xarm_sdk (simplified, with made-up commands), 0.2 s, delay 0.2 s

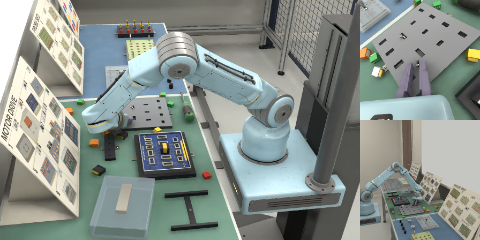R 495 -125 24, -47 -70 -53, -83 56 0, 14. Base. Camera 558 1150 852, -15 -83 -54, -99 16 4
arm.set_servo_cartesian([494.7, -125.3, 24.4, -179.8, -57.9, -124.1])
arm.set_gripper_position(163)
base.move(0.0, 0.0, 0.0)

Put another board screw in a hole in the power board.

arm.set_servo_cartesian([494.7, -125.3, 23.4, -179.8, -57.9, -124.1])
arm.set_gripper_position(0)
